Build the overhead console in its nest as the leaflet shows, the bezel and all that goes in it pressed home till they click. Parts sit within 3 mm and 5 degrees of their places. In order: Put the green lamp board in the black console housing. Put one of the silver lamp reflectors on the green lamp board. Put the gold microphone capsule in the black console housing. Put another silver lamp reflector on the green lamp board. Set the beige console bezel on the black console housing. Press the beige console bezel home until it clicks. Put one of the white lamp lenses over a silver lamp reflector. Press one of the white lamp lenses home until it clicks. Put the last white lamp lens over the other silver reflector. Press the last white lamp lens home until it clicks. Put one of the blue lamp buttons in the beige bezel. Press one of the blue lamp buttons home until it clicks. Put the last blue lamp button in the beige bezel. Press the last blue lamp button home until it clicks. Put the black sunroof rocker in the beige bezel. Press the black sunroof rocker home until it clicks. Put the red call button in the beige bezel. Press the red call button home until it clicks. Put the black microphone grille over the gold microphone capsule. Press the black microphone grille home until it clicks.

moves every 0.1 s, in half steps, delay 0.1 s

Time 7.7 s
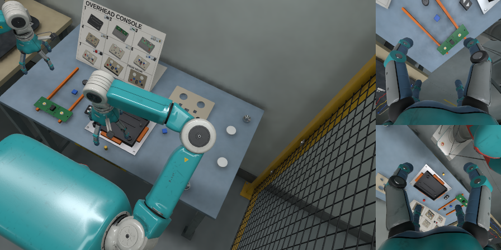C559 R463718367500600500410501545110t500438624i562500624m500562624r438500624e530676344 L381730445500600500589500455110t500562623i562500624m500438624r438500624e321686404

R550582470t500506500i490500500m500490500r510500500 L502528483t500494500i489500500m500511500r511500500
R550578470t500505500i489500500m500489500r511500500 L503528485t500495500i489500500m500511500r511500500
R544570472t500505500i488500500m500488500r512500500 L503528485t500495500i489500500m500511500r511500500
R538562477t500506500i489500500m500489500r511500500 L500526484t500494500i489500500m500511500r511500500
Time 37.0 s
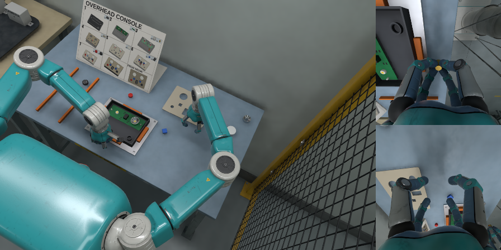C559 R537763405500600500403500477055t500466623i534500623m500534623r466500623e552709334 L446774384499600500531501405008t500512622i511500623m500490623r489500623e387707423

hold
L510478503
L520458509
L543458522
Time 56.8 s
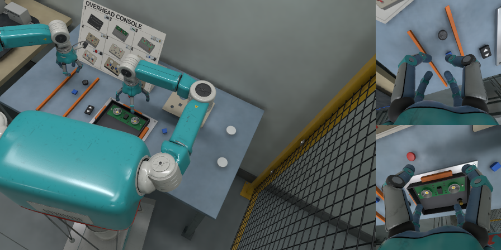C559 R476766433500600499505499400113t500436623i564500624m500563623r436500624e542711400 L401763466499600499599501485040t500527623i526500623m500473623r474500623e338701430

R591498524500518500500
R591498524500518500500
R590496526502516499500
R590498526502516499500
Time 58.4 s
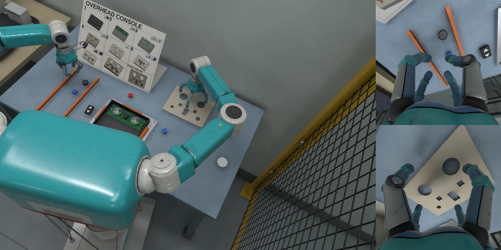C559 R538780452500600500458500409115t500436623i564500623m500564623r436500624e564717384 L401763466499600499599501485040t500527623i526500623m500473623r474500623e338701430

hold
hold
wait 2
R499496498
hold
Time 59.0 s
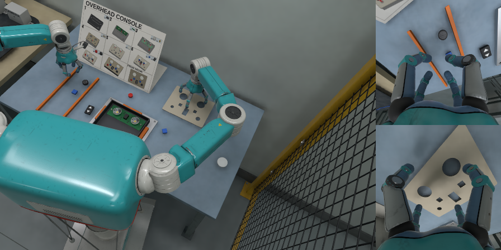C559 R538780452500600500457500410115t500436623i564500623m500564623r436500624e564717384 L401763466499600499599501485040t500527623i526500623m500473623r474500623e338701430

hold
Rt500499500i502500500r498500499
Rt500497500i510500498m500503500r491500497
Rt500494500i518500494m500506500r479500492
Rt500493500i525500489m500507500r477500491
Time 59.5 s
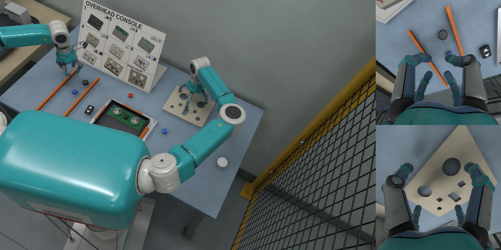C559 R538780452500600500457500410121t500433623i573500621m500567623r427500621e564717384 L401763466499600499599501485040t500527623i526500623m500473623r474500623e338701430

Ri520500490m500506500r477500488
Ri513500492
Rt500499500
Ri505500497
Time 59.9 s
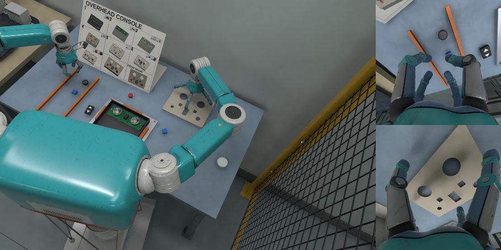C559 R538780452500600500457500410126t500427623i593500611m500573623r405500609e564717384 L401763466499600499599501485040t500527623i526500623m500473623r474500623e338701430

Rr499500499
R499508498t500505500m500494500
R499528498i501500499
R499540498t500505500m500495500
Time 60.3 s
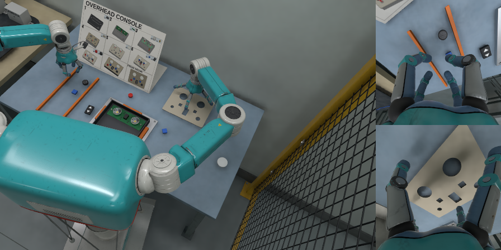C559 R538783452499600500457500410124t500431623i596500609m500568623r405500610e563719384 L401763466499600499599501485040t500527623i526500623m500473623r474500623e338701430

R502536499t500504500m500495500
R500528497t500504500
R500516497
R500508497m500496501
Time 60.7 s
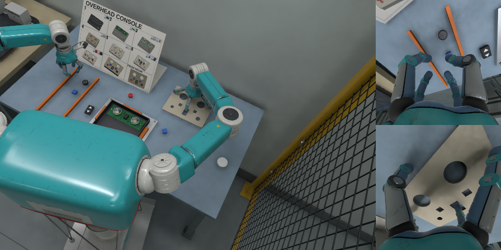C559 R538790452499600500457499410114t500436623i596500608m500563623r405500610e563722385 L401763466499600499599501485040t500527623i526500623m500473623r474500623e338701430

Rt500507502i497500502m500486502r501500500
Rt500501500i500500501m500497500r499500499
R500496500t500506501i498500502m500490501r500500499
Rt500513500i497500503m500481499r501500501
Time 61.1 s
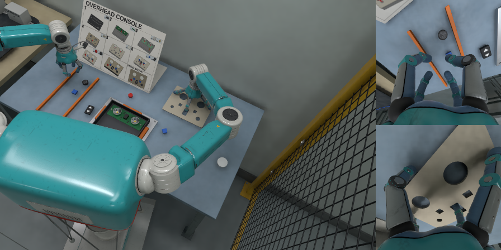C559 R538790452499600500457499410104t500440624i595500609m500557624r407500612e563722385 L401763466499600499599501485040t500527623i526500623m500473623r474500623e338701430

Rt500520500i495500504m500472498r504500503
R499498498502500499500i495500504r505500503
Rt500519498i495500504m500473496r505500503
Rt500520498i495500504r506500504
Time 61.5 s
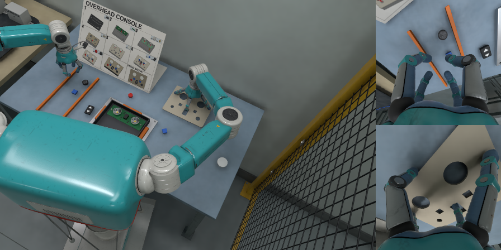C559 R538790452500600500457500409094t500445624i590500614m500552624r413500615e563722385 L401763466499600499599501485040t500527623i526500623m500473623r474500623e338701430

Ri494500504m500472496r506500503
Ri494500504r506500503
hold
Ri494500504r506500503
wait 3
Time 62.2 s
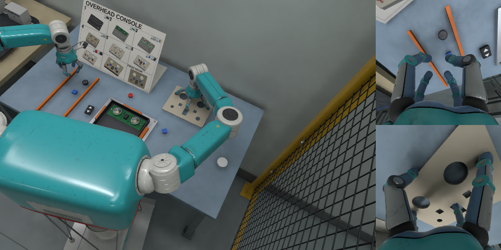C559 R538790452500600500457500410094t500445624i587500616m500552624r416500617e563722385 L401763466499600499599501485040t500527623i526500623m500473623r474500623e338701430

hold
R499484498
R499468498
R502442499
R500428497
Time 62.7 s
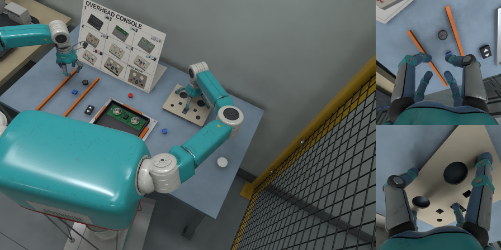C559 R538784452500600500457500410094t500445624i587500616m500552624r416500617e564719384 L401763466499600499599501485040t500527623i526500623m500473623r474500623e338701430

R499448498
R499480498
hold
hold
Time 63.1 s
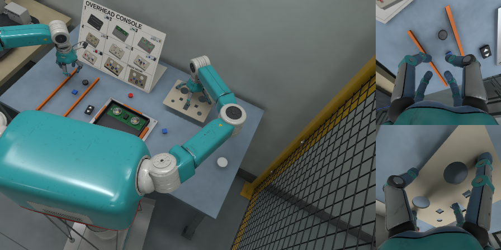C559 R538778452500600500457500410094t500445624i587500616m500552624r416500617e564717384 L401763466499600499599501485040t500527623i526500623m500473623r474500623e338701430

R491470495e501480502
R478444489
R451438477
R424450466
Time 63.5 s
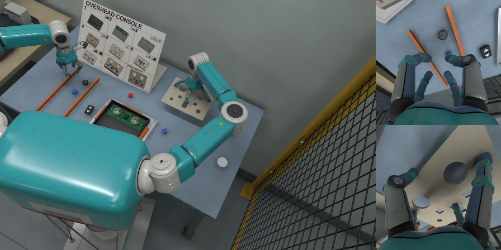C559 R533770450500600500457500410094t500445624i586500616m500552624r416500617e565712384 L401763466499600499599501485040t500527623i526500623m500473623r474500623e338701430

R405470458498502501500
R398486456
R398496456
R398496456e472498525
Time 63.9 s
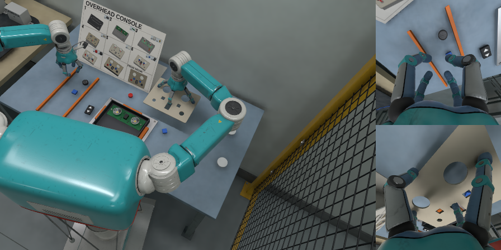C559 R511766441500600500456500410094t500445624i586500616m500552624r416500617e561711387 L401763466499600499599501485040t500527623i526500623m500473623r474500623e338701430

R398496456e465496530
R398498456
R399500453
R398494456500502500500
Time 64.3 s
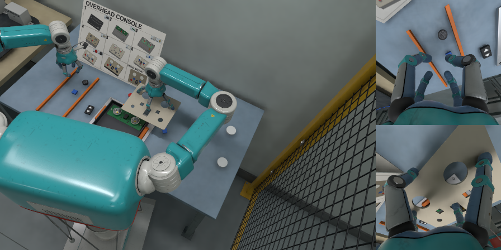C559 R489766431500600500456500410094t500445624i586500616m500552624r416500617e552711395 L401764466499600499599501485040t500527623i526500623m500473623r474500623e338701430

R397500454
R401506456
R416520462
R436534472
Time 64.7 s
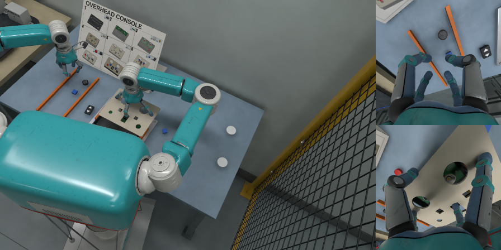C559 R468769422500600500456500410094t500445624i586500616m500552624r416500617e538713402 L401763466499600499599501485040t500527623i526500623m500473623r474500623e338701430

R461540480
R481536489
R495520497
R499506498
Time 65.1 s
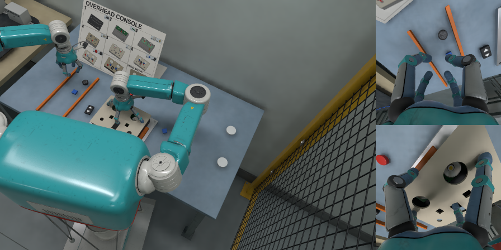C559 R463776420500600500456500410094t500445624i586500616m500552624r416500617e534718404 L401763466499600499599501485040t500527623i526500623m500473623r474500623e338701430

hold
hold
R500502500498502501500
R498508501
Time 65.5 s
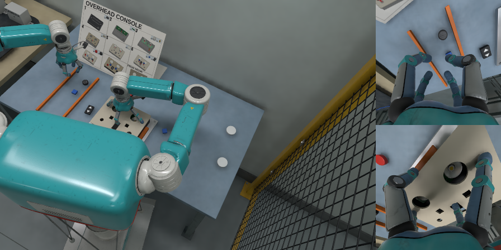C559 R463777420500600500455500411094t500445624i586500616m500552624r416500617e534719404 L401763466499600499599501485040t500527623i526500623m500473623r474500623e338701430

R500512500
R500510500
R499508498
R499508498
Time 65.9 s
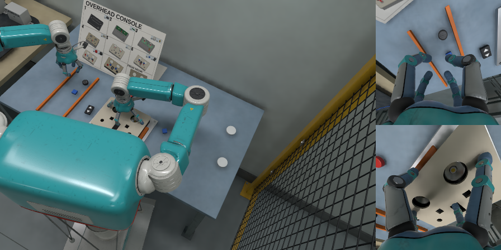C559 R463780420500600499455499411094t500445624i586500616m500552624r416500617e533720404 L401763466499600499599501485040t500527623i526500623m500473623r474500623e338701430

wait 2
R500496497
hold
Rt500515500i497500502m500479498r503500502
Rt500505500i499500501m500493500r501500501
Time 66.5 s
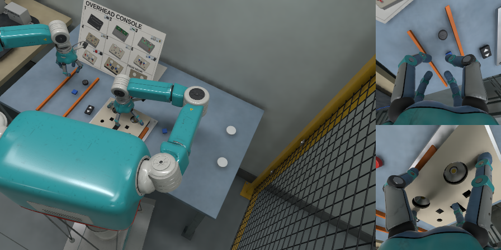C559 R463781420499600499455499411095t500445624i587500616m500553624r416500617e533721404 L401763466499600499599501485040t500527623i526500623m500473623r474500623e338701430

Rt500499500i499500500m500501500r501500500
Rt500498500m500502500r501500500
Rt500497500i501500499m500503500
Rt500496500i502500499m500503500
Rt500497500i502500499m500503500
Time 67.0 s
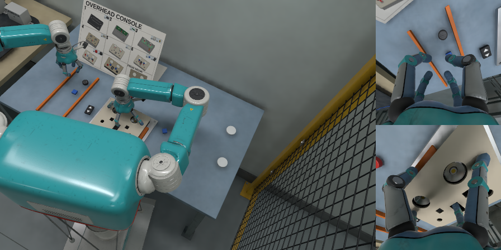C559 R463781420500600499455499411101t500442624i585500617m500556624r417500617e533721404 L401763466499600499599501485040t500527623i526500623m500473623r474500623e338701430

Ri503500498m500501500r499500500
Ri500500499
Rt500499500i501500499r498500499
Rt500500499i505500496m500501500r494500496
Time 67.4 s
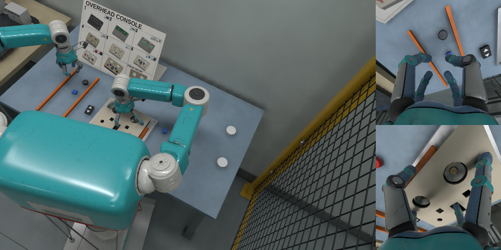C559 R463781420499600499455499411105t500439624i586500616m500557624r415500617e533721404 L401763466499600499599501485040t500527623i526500623m500473623r474500623e338701430

hold
Rt500501500i506500495m500502500r494500496
R499496498i505500496m500502499r495500497
R499480498r496500497
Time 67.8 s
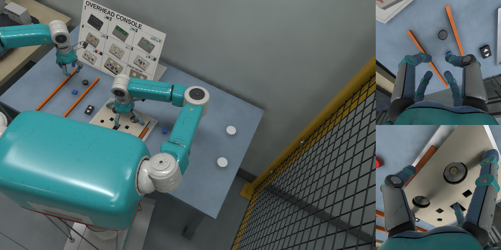C559 R463781420499600499455499411106t500440623i593500611m500559624r408500612e533721404 L401763466499600499599501485040t500527623i526500623m500473623r474500623e338701430

R499464496i503500497r496500497
R492464483
R485472471
R484478467r499500499
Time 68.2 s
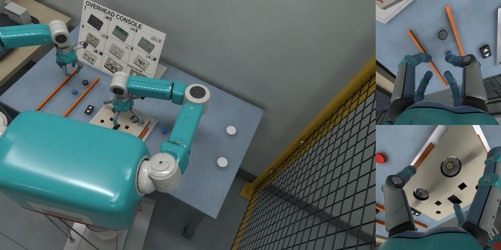C559 R461774417499600499455499411106t500440623i595500609m500560623r404500609e533718404 L401763466499600499599501485040t500527623i526500623m500473623r474500623e338701430

R487482474e488486504
R493488485
hold
hold
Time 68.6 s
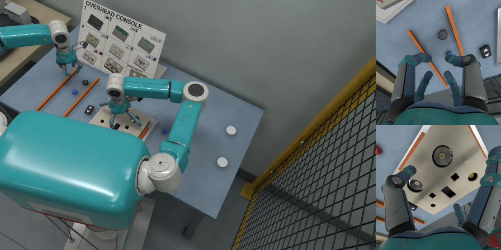C559 R459772414500600499455499411106t500440623i596500608m500560623r404500608e532715405 L401763466499600499599501485040t500527623i526500623m500473623r474500623e338701430

hold
R499498498i499500501m500501500r501500501
Rt500496500i494500505m500504500r506500505
Rt500492501i486500511m500509501r515500511
Rt500489500i480500513m500511500r520500513
Rt500492499i482500510m500509500r518500510
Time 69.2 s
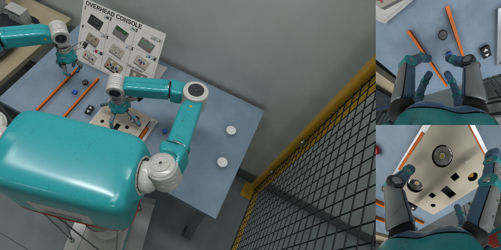C559 R459772414499600499455499411119t500434624i588500615m500566624r412500615e532716405 L401763466499600499599501485040t500527623i526500623m500473623r474500623e338701430

Ri488500506
hold
Rt500499500
hold
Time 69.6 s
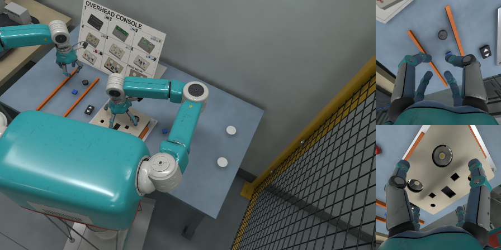C559 R459772414499600499455499411126t500428623i573500623m500573623r427500623e532716405 L401763466499600499599501485040t500527623i526500623m500473623r474500623e338701430

R500510497
R500534497
R499542498
R500532500
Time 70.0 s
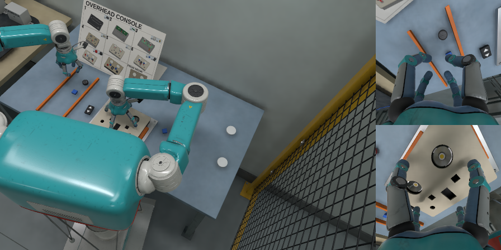C559 R459777413500600499455499411126t500427623i573500623m500573623r427500623e531719405 L401763466499600499599501485040t500527623i526500623m500473623r474500623e338701430

R500522500
R500522497
R502526499m500499500
R502524499497500500500
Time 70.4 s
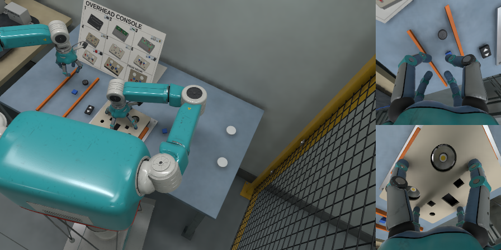C559 R459780414500600500455500411126t500426623i574500623m500574623r427500623e531720405 L401763465499600500599501485040t500527623i526500623m500473623r474500623e338701430

Ri498500501
Rt500502501i497500501m500498501r501500501
hold
R502506499t500510501i490500501m500490501r510500501
R502474499t500513501i486500501m500487501r513500501
R507446499t500513500i487500500m500487500r513500500
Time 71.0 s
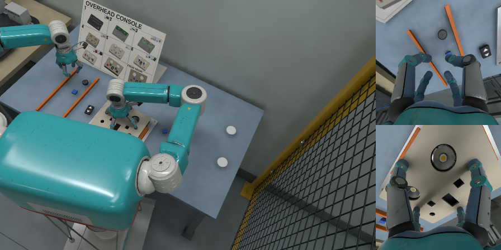C559 R459780414500600499455500411126t500430623i570500623m500570623r430500623e531719405 L401764465499600499599501485040t500527623i526500623m500473623r474500623e338701430

R517436496t500509499i489500499m500489499r510500499
R543446496t500506500i489500500m500489500r510500500
R576460499t500505500i488500500m500488500r511500500
R598474498500500500500t500505500i487500500m500488500r512500500
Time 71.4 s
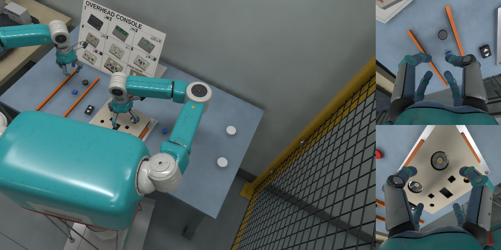C559 R466768414500600499455499411098t500443623i554500623m500554623r445500623e541713401 L401763466499600499599501485040t500527623i526500623m500473623r474500623e338701430

R604488496t500506500i488500500m500488500r511500500
R606494498t500507500i489500500m500489500r512500500
R604498499t500508500i495500500m500495500r505500500
R604498499t500509500i496500500m500496500r505500500
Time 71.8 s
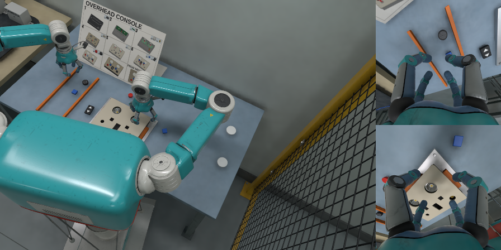C559 R489766414500600499455499411077t500451623i540500623m500541623r459500623e560711388 L401763466499600499599501485040t500527623i526500623m500473623r474500623e338701430

R606498498t500509500e573482424
R604498499502500499500t500502500i492500499m500492499r508500499
R604496499t500508498i483500496m500483496r518500496
R604496499t500503500i498500500m500497500r503500500
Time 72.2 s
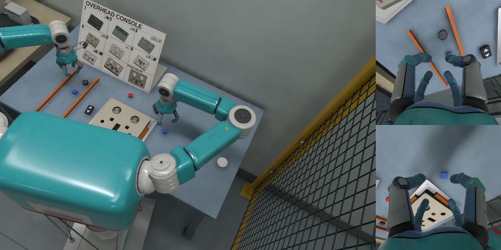C559 R512766414500600499455499411063t500459623i535500623m500536623r464500623e574708371 L401763466499600499599501485040t500527623i526500623m500473623r474500623e338702430

R607498499i506500501m500505501r495500501
R604498499
R604498499e526482433
R604496499e519482441
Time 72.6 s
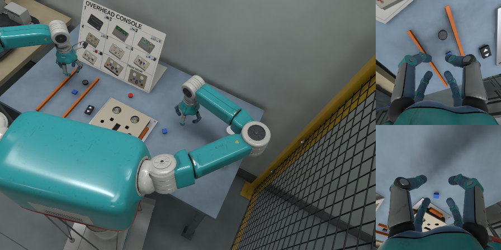C559 R535766414500600499455499411061t500462623i536500623m500536623r464500623e581705356 L401763466499600499599501485040t500527623i526500623m500473623r474500623e338702430

R606496498e514484448
R606498498e511488453
R604498499
R604502499502500499500
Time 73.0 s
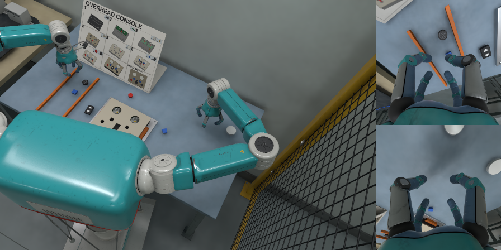C559 R558766414500600499455499411062t500462623i538500623m500537623r463500623e584702346 L401764466499600499599501485040t500527623i526500623m500473623r474500623e338701430

R604508499
R591520499
R571538499
R546546499
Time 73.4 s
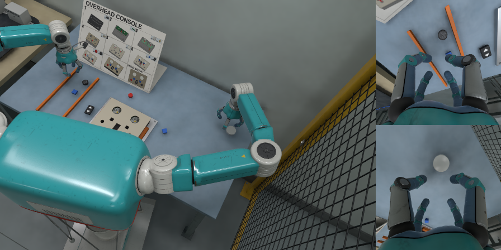C559 R579770414500600500455500411062t500462623i538500623m500537623r463500623e584704343 L401763466499600499599501485040t500527623i526500623m500473623r474500623e338701430

R524544498
R509530498
R502512499
hold
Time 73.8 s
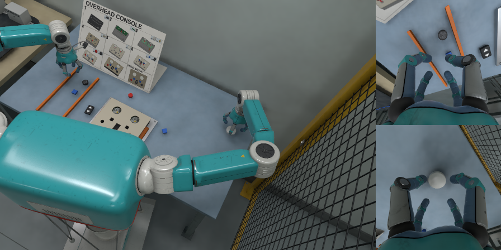C559 R584778414500600500455500411062t500462623i538500623m500537623r463500623e585707343 L401763466499600499599501485040t500527623i526500623m500473623r474500623e338701430

hold
R498518501t500504500i496500500m500496500r504500500
R498538504t500503499m500496499r505500499
R498542501t500508498i489500498m500489498r512500497
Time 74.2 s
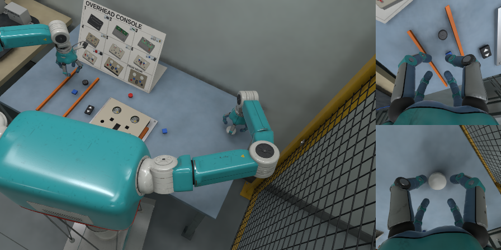C559 R584782414500600500455500411059t500464623i536500623m500536623r464500623e584709345 L401763466499600499599501485040t500527623i526500623m500473623r474500623e338701430

R500534500t500502500i498500500m500498500r502500500
R499522498t500506499i492500498m500492498r508500498
R499512498t500498501i503500501m500503501r496500501
R499504498t500498501
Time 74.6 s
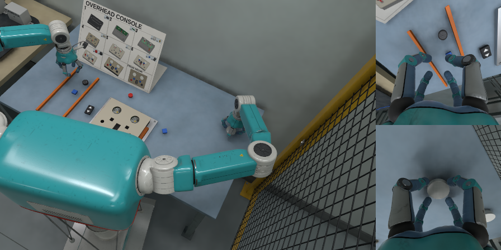C559 R584789415500600500455500411046t500470622i529500622m500529622r472500622e584712346 L401763466499600499599501485040t500527623i526500623m500473623r474500623e338701430

hold
hold
Rt500504500i496500500m500496500r503500500
Rt500505500
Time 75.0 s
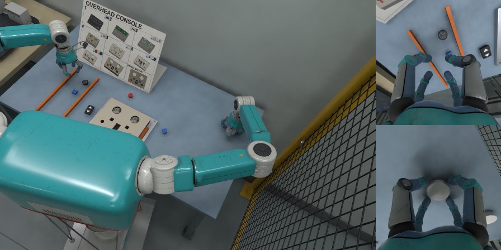C559 R584789415500600500455500411052t500467623i533500623m500533623r467500623e584712346 L401763466499600499599501485040t500527623i526500623m500473623r474500623e338701430

Rt500505500i495500500r504500500
Rt500505500i495500500m500496500r504500500
Rt500505500i495500500m500496500r504500500
Rt500501500i495500500m500496500r504500500
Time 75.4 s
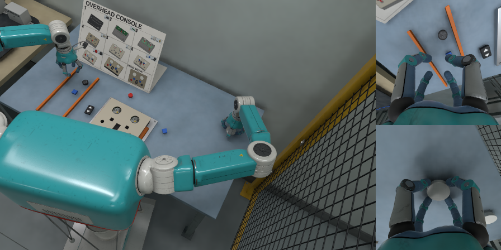C559 R584789415500600500455500411042t500473623i528500623m500528623r472500623e584712346 L401763466499600499599501485040t500527623i526500623m500473623r474500623e338701430

Rt500502500i499500500m500499500r500500501
Rt500507497i492500497m500492497r507500498
Rt500513495i484500493m500485494r515500494
Rt500516493i479500491m500479491r520500491
Rr519500492
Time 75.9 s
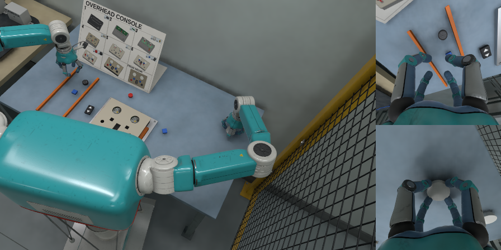C559 R584789415500600500455500411039t500475623i526500623m500527623r474500623e584712346 L401763466499600499599501485040t500527623i526500623m500473623r474500623e338701430

Rt500514494
Rt500512495i484500493m500483493r515500494
Rt500510496i487500495m500486495r512500495
hold
R500496497
R500482497i485500494r514500495e500486500 Le500500500
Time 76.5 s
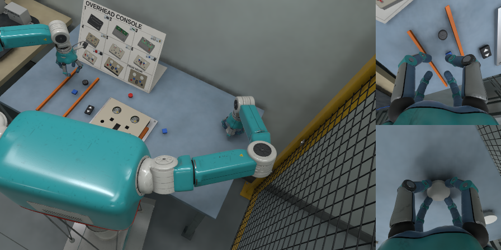C559 R584789415500600500455500411039t500475623i526500623m500527623r474500622e584712346 L401763466499600499599501485040t500527623i526500623m500473623r474500623e338701430

R500466500t500512495i483500493m500483493r515500494
R499444498t500514494i482500492m500481492r517500493
R499432498i481500492m500480492r518500493
R500450497
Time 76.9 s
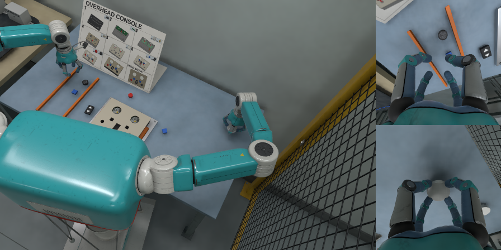C559 R584778415500600500455500411038t500475623i526500623m500526623r474500622e584706344 L401763466499600499599501485040t500527623i526500623m500473623r474500623e338701430

hold
hold
R500498500
hold
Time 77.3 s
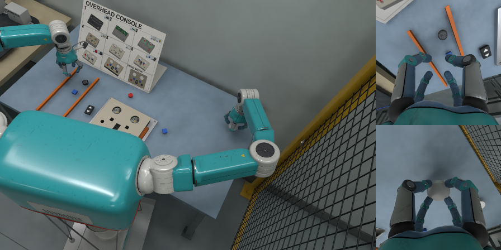C559 R584777415500600500455500411038t500475623i526500623m500526623r474500622e584706344 L401763466499600499599501485040t500527623i526500623m500473623r474500623e338701430

hold
R490472500500498500500
R473448501500494500500
R441446503500492500500
R411460507500492500500
